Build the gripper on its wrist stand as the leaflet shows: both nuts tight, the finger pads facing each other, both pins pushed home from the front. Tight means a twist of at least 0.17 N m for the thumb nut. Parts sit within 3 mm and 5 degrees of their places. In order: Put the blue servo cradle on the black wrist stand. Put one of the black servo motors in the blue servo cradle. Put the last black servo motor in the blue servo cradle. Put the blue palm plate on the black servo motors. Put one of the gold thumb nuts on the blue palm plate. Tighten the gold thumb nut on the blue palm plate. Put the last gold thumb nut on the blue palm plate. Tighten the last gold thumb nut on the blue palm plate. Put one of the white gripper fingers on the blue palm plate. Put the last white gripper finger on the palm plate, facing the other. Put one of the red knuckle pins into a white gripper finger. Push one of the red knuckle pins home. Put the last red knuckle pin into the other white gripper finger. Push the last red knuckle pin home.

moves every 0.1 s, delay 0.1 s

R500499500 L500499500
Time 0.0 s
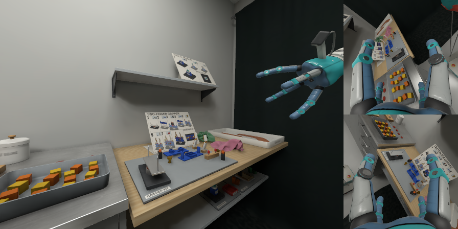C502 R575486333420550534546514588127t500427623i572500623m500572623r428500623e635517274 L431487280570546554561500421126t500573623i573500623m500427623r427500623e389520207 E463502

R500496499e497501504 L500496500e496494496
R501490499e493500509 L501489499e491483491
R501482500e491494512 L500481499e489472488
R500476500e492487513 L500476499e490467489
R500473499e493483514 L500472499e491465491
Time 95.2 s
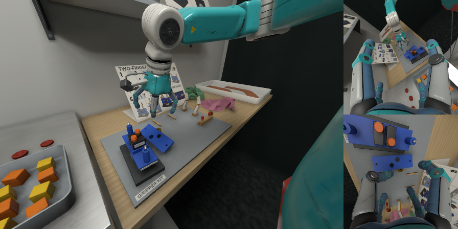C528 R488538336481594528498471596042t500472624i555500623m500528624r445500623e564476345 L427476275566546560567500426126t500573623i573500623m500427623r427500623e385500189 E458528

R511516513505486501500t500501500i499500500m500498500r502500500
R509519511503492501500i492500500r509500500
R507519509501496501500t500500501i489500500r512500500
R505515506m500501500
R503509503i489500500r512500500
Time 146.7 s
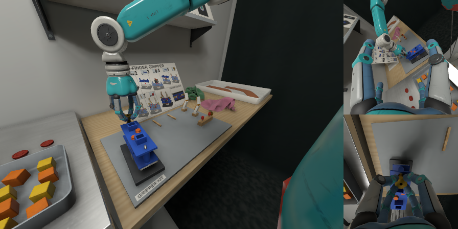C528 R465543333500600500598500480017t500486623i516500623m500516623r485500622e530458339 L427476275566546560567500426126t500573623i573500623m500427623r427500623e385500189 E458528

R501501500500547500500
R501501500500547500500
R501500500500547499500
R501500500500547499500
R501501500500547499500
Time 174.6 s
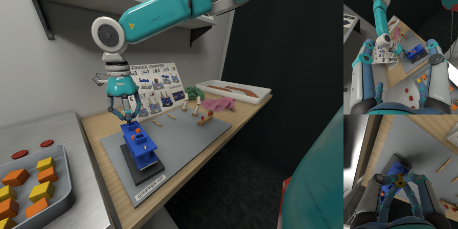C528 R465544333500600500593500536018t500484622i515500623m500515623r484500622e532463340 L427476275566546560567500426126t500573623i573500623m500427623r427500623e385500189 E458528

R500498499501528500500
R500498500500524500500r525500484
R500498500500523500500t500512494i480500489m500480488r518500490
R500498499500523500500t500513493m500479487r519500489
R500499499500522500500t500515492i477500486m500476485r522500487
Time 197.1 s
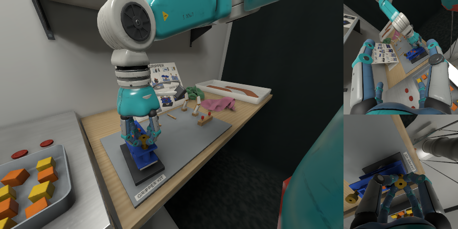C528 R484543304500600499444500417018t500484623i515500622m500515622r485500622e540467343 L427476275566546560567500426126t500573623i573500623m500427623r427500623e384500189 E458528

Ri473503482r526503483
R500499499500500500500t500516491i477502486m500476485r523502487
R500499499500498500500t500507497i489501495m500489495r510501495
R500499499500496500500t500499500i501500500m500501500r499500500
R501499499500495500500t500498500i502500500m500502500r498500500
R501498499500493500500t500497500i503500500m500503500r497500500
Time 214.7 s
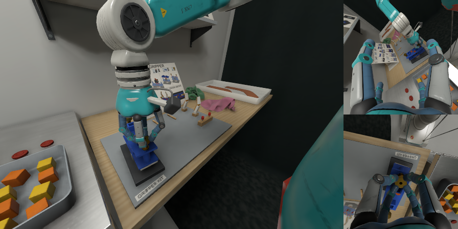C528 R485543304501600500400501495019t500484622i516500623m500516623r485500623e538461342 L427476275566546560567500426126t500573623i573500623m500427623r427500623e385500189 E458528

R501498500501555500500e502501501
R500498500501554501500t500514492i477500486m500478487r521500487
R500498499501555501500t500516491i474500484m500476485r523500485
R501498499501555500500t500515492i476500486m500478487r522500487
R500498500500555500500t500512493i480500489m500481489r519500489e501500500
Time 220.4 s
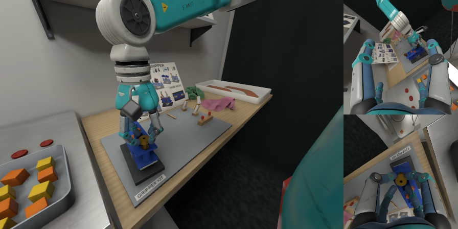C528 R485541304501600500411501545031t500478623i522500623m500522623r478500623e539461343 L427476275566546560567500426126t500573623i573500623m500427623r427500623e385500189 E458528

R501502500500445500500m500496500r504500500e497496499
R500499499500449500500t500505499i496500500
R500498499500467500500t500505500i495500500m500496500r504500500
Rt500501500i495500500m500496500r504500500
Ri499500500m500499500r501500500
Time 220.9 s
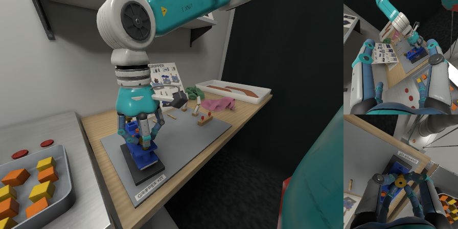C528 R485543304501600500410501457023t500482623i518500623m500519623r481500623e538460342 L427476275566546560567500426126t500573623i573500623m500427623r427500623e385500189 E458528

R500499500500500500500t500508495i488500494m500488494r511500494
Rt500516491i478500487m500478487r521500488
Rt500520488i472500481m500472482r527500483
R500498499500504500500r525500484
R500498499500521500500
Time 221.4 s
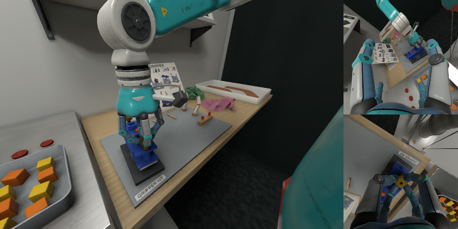C528 R485543304501600500410501457019t500485622i516500623m500517622r484500622e538460342 L427476275566546560567500426126t500573623i573500623m500427623r427500623e385500189 E458528

R500498499501539500500t500512493i480500489m500480489r517500491
R501498499501547500500i481500490m500482490
R501498499501548500500
R501498500500548500500
R501498500500549500500e501500500
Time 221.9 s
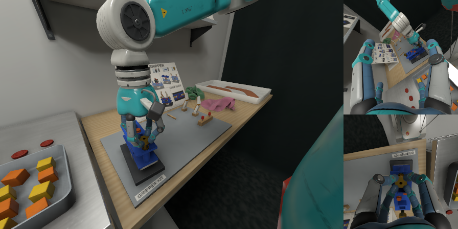C528 R485543304501600500405501531019t500484622i516500622m500516622r484500622e539462342 L427476275566546560567500426126t500573623i573500623m500427623r427500623e385500189 E458528

R501498500501549500500
R500498500501549500500t500515492i478500487m500479488r520500489
R501498500501548500500t500517491i476500485m500477486r522500487
R501498500501549500500m500476485r522500486
R500498500501549500500t500518489i473500482m500474483r524500484
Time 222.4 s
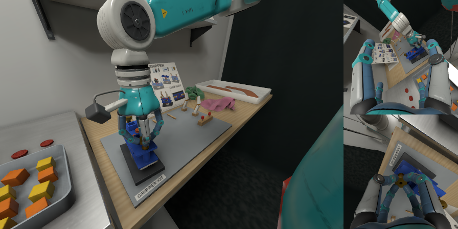C528 R485543304501600499468501595019t500484622i516500622m500516622r484500622e539463343 L427476275566546560567500426126t500573623i573500623m500427623r427500623e385500189 E458528

R501498500501549500500
R501498500501549500500i474500483e500499500
R501498500501548500500t500518489r524500485
R501498500501548500500
R501498500501547500500
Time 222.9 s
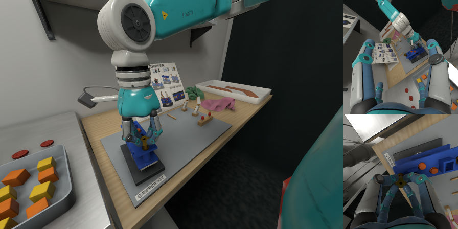C528 R485543304501600499556500583019t500485622i516500622m500516622r484500622e540465343 L427476275566546560567500426126t500573623i573500623m500427623r427500623e385500189 E458528

R501498500501538500500
R501498500501529500500
R501498500500524500500
R501498500500523500500
R501498500501523500500
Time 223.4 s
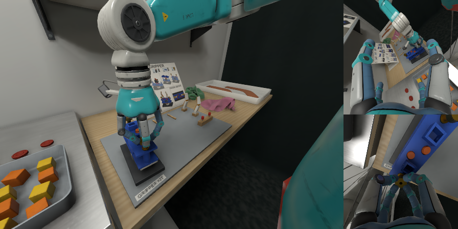C528 R484543304501600499594500534019t500485622i516500622m500516622r484500622e540467343 L427476275566546560567500426126t500573623i573500623m500427623r427500623e385500189 E458528

R501498500501523500500
R501498500500523500500e500497500
R501498500500522500500
R501498500501522500500
R501498500501522500500
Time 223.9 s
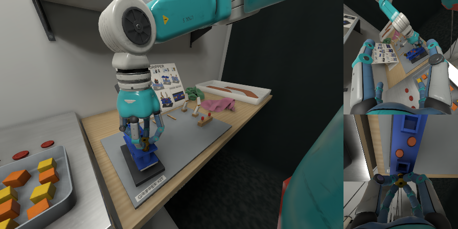C528 R484544304500600500600500492019t500485622i516500622m500516622r484500622e540467343 L427477275566546560567500426126t500573623i573500623m500427623r427500623e385500189 E458528

R501498500500517500500
R501498500500511499500
R502498500500509499500
R502498500500508500500
R502498499500507500500
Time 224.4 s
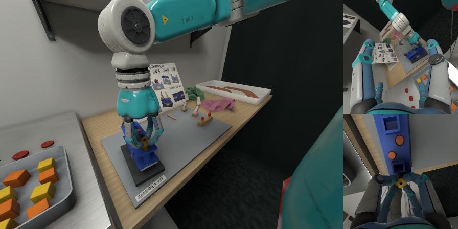C528 R484544304501600500594499466019t500485622i516500622m500517622r484500622e541468343 L427477275566546560567500426126t500573623i573500623m500427623r427500623e385501189 E458528

R501498499500508500500
R501498499500514500500
R501498500501520500500
R501498499501522500500
R501498499500522500500
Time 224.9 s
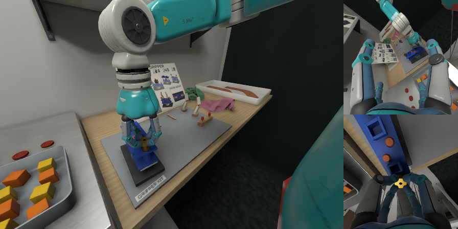C528 R484544304501600500582499443018t500485622i515500622m500516622r484500622e541469343 L427477275566546560567500426126t500573623i573500623m500427623r427500623e385501189 E458528

R501498499500517500500
R501498499500511500500
R501499499500500500500
R501499499500496500500
hold
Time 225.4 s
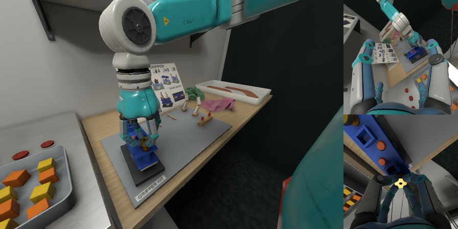C528 R485544304501600499571499430018t500485622i515500622m500516622r484500622e541470343 L427477275566546560567500426126t500573623i573500623m500427623r427500623e385501189 E458528

hold
hold
R501498499500505500500
R501498499500509500500t500518489i474500482m501473481r527500482
R501499499500507500500t500519489m501472481
Ri473500482
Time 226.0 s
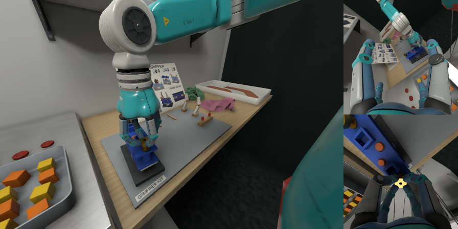C528 R485544304501600499566499425017t500485622i515500622m500516622r484500622e541470343 L427477275566546560567500426126t500573623i573500623m500427623r427500623e385501189 E458528

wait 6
Rt500510495i485500492m500485492r515500492
Rt500500499i499500500m500499500r501500500
Rt500498500i501500500m500501500r499500500
Rt500498500i502500500m500503500r497500500
Rt500497500i503500500m500504500r497500500
Rt500495500i506500500m500506500r495500500
Rt500495500i506500500r495500500
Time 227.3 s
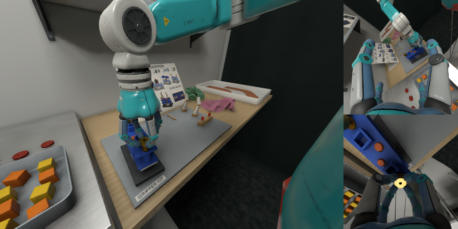C528 R485544304501600499565499424024t500482622i517500622m500518622r481500622e541470344 L427477275566546560567500426126t500573623i573500623m500427623r427500623e385501189 E458528

Rt500496501m500504501r496500501
Ri503500501
hold
R501496500t500499500
R502491500
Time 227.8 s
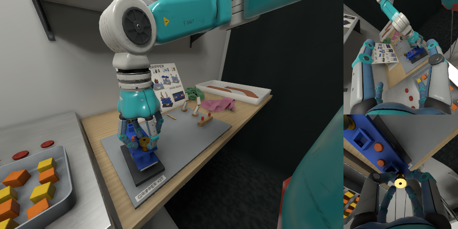C528 R485544304501600499565499424034t500476623i524500623m500524623r476500623e541470344 L427477275566546560567500426126t500573623i573500623m500427623r427500623e385501189 E458528

R505487504501500500500t500501500i499500500r501500500
R509484511502500500500t500501500
R514484519504500501500
R521487528505500501500
R526491535506500501500
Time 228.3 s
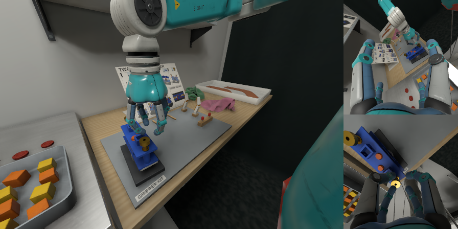C528 R489537311500600504565503424034t500477623i523500623m500524623r477500623e547466345 L427477275566546560567500426126t500573623i573500623m500427623r427500623e385501189 E458528

R529495539506500501500
R531497541506500501500e543489497
R531497542507499501500e540488494
R530497542508499501500
R531498542507500501500
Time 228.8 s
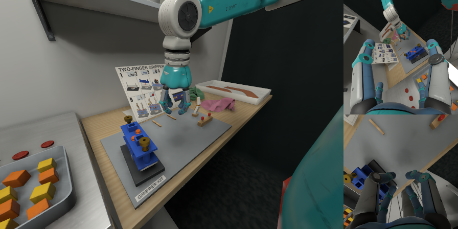C528 R505535334498599516566513426034t500477623i523500623m500524623r477500623e570460344 L427477275566546560567500426126t500573623i573500623m500427623r427500623e385501189 E458528

R531498543507500501500
R530497542507500501500
R530497542507500501500
R530497541507500501500
R530498542507500501500
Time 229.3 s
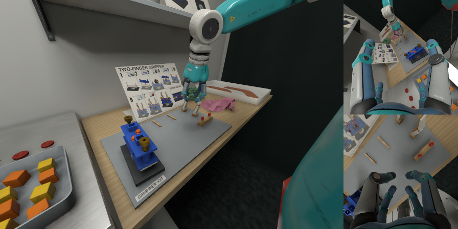C528 R522535358496596528565524428034t500477623i523500623m500524623r477500623e590457338 L427477275566546560567500426126t500573623i573500623m500427623r427500623e385501189 E458528

R530498542507499501500
R528498538507499501500
R524497532506500501500
R518497525505500501500
R513498517
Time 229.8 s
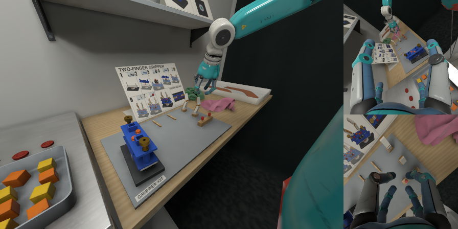C528 R537534379494592540566534432034t500477623i523500623m500524623r477500623e600455332 L427477275566546560567500426126t500573623i573500623m500427623r427500623e385501189 E458528

R508499509502500500500
R503499503
hold
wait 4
R499501502497500498500e494500504
R497505506494500496500e486500509
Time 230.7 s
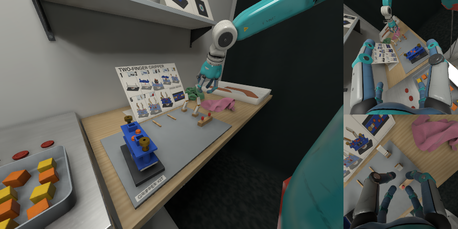C528 R540534383494591542566536433034t500477623i523500623m500524623r477500623e601455331 L427477275566546560567500426126t500573623i573500623m500427623r427500623e385501189 E458528

R495511511490501492500e475506516
R494515514487501489500e467513520
R493520515486500488500
R493523514487500489500
R495523509490501492500
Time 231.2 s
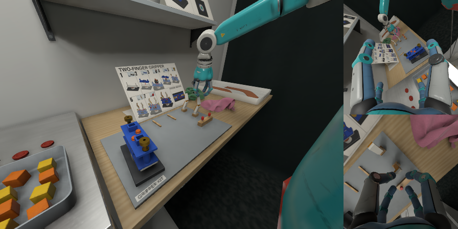C528 R537541389509597524569511428034t500477623i523500623m500524623r477500623e587460339 L427477275566546560567500426126t500573623i573500623m500427623r427500623e385501189 E458528

R498520505494501496500
R500516502498500498500
R501512500
R501508500
R500504500
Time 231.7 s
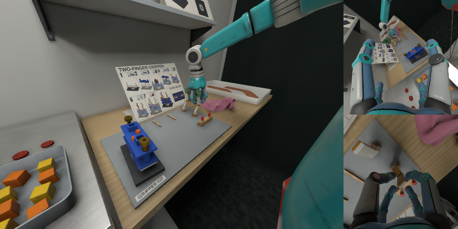C528 R536552392518598513569498427034t500477623i523500623m500524623r477500623e576467343 L427477275566546560567500426126t500573623i573500623m500427623r427500623e385501189 E458528

R500501499
hold
hold
Rt500504500i496500500m500496500r505500500
Rt500505500i495500500m500495500
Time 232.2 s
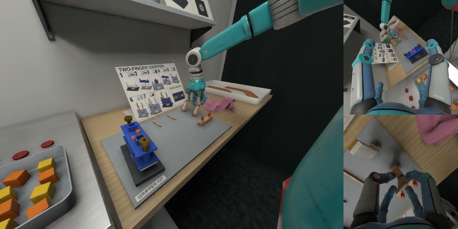C528 R536554392518597514569498427034t500477623i523500623m500524623r477500623e576468344 L427477275566546560567500426126t500573623i573500623m500427623r427500623e385501189 E458528

Rt500505500i495500500m500495500r505500500
Rt500505500i495500500m500495500r506500500
Rt500505500i495500500m500495500r506500500
Rt500505500i495500500m500495500r506500500
Rt500505500i494500500m500495500r506500500
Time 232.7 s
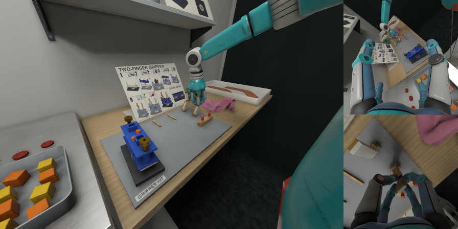C528 R536554392518597514569498427019t500485623i516500623m500517623r485500624e576468343 L427477275566546560567500426126t500573623i573500623m500427623r427500623e385501189 E458528

Rt500505500i499500500m500495500r502500500
Rt500505500m500494500r501500499
Rt500502499i497500498m500498499r503500498
Rt500508495i483500492m500487493r516500492
Rt500516489i473500483m500476483r527500483
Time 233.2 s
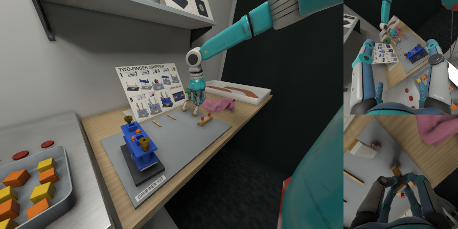C528 R536554392518597514569498427012t500489624i516500624m500513624r486500624e576468344 L427477275566546560567500426126t500573623i573500623m500427623r427500623e385501189 E458528

Rt500521485i467500476m500469477r533500476
R501496500m500471478
R501493500
R501488500i468500477r531500477
R501485500
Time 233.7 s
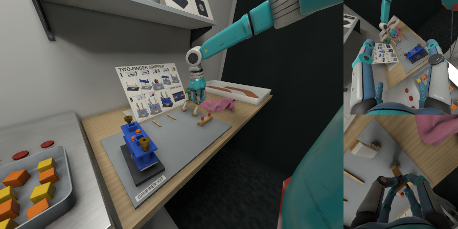C528 R536552392518598514569498427008t500490622i514500623m500511622r488500623e576468343 L427477275566546560567500426126t500573623i573500623m500427623r427500623e385501189 E458528

R500484500
R500484499
R500487499
R501491499
hold
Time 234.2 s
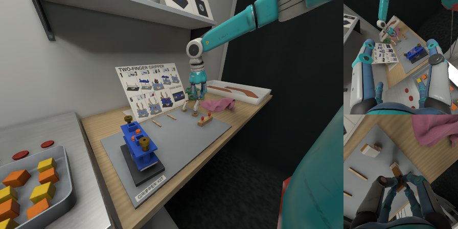C528 R536545392518597514569498427008t500491622i513500623m500511622r488500623e578464343 L427477275566546560567500426126t500573623i573500623m500427623r427500623e385501189 E458528

hold
hold
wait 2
R500492500
R500484500
R501473499
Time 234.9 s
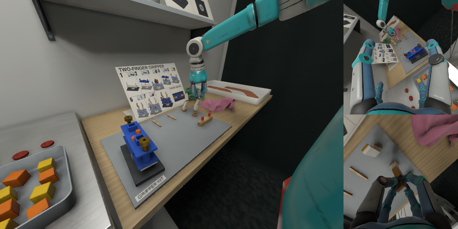C528 R536544392518597514569498427008t500491622i513500623m500511622r488500623e578464343 L427477275566546560567500426126t500573623i573500623m500427623r427500623e385501189 E458528

R501464498
R500457498500498500500
R498455496500495500500
R493462491500489499500
R488471487500483499500
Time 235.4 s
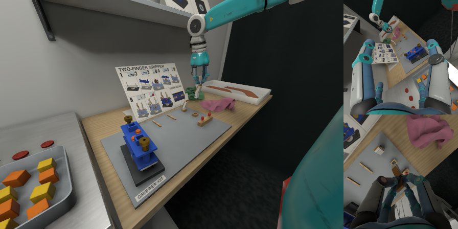C528 R535525391517597515571498430008t500491622i513500623m500511622r488500623e582456341 L427477275566546560567500426126t500573623i573500623m500427623r427500623e385501189 E458528

R483483482500477498500
R479492477500471498500e498492499
R476497475499468498500
R475498474499467498500
R475498473500467499500
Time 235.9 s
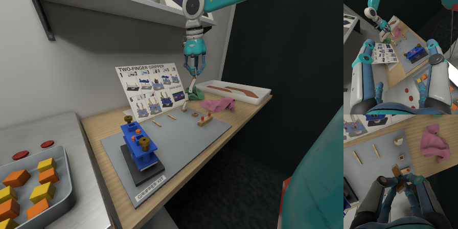C528 R525517381512597521595495470008t500491622i513500623m500511622r488500623e582451339 L427477275566546560567500426126t500573623i573500623m500427623r427500623e385501189 E458528

R475498474500467499500
R475499474500466498500
R475499474500467498500
R475498474499467499500
R476498474499467499500
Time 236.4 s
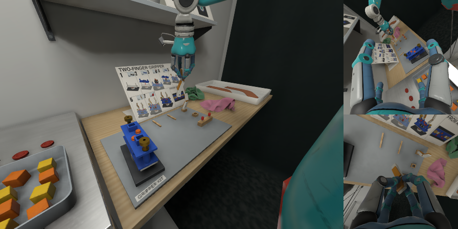C528 R510517367500597525594491533008t500491622i513500623m500511622r488500623e579451340 L427477275566546560567500426126t500573623i573500623m500427623r427500623e385501189 E458528

R476499474500467498500e488499503
R475499474500466498500e485497503
R474498474500466499500
R475498474500467498500
R476499475500467498500
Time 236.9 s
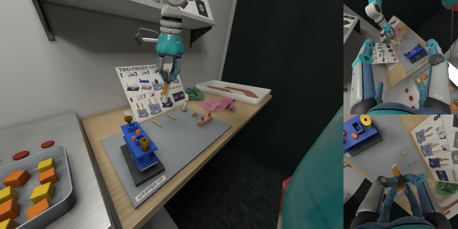C528 R496517353488597521555489583008t500491622i513500623m500511622r488500623e573451342 L427477275566546560567500426126t500573623i573500623m500427623r427500623e385501189 E458528

R475498475499466498500
R475498474499467498500
R475498475500467499500
R475499475500466499500e476501501
R476499475500467498500
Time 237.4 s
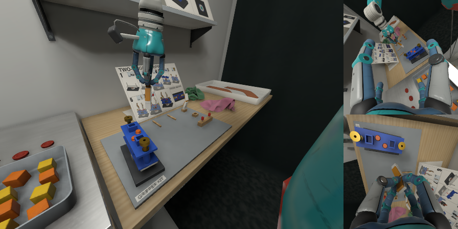C528 R481517339482598511494488599008t500491622i513500623m500511622r488500623e561453344 L427477275566546560567500426126t500573623i573500623m500427623r427500623e385501189 E458528

R478501477500471498500
R482505481500476499500
R488508487499483500500
R492508492500489500500
R496507495500495500500
